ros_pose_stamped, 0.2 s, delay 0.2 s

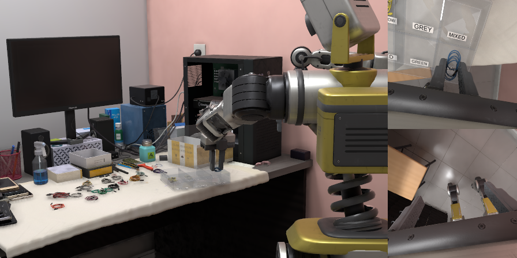R 397 68 240, 0 0 -100, 0 -100 0, 110. L 625 325 57, 12 6 -99, 44 -90 0, 22. Camera -1157 265 544, 98 8 -19, 7 -100 -2
right_pose: {position: {x: 0.3975, y: 0.0685, z: 0.2397}, orientation: {x: -1.000, y: 0.001, z: 0.000, w: 0.000}}
right_gripper: {position: 0.1100}
left_pose: {position: {x: 0.6250, y: 0.3251, z: 0.0575}, orientation: {x: -0.972, y: -0.223, z: -0.067, w: 0.014}}
left_gripper: {position: 0.0219}

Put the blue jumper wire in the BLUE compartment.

right_pose: {position: {x: 0.3975, y: 0.0684, z: 0.2397}, orientation: {x: -1.000, y: 0.001, z: 0.000, w: 0.000}}
left_pose: {position: {x: 0.6250, y: 0.3255, z: 0.0244}, orientation: {x: -0.972, y: -0.223, z: -0.068, w: 0.014}}
left_gripper: {position: 0.0216}
